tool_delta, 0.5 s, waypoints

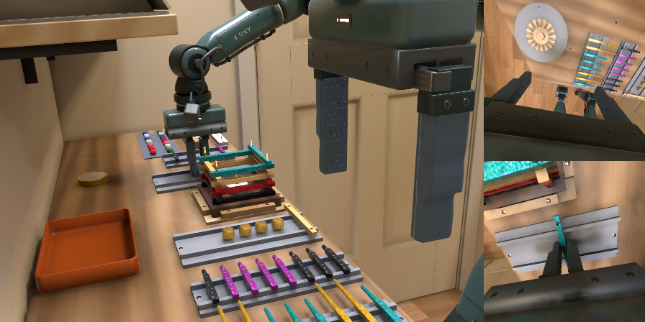R -101 307 876, 0 100 0, -96 0 -30, 11. L 82 120 298, 0 100 0, -28 0 96, 110. Base. Camera 322, -2 32 95, 100 6 0

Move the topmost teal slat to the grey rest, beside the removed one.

R499500484500500502511 L500500500 B500500500
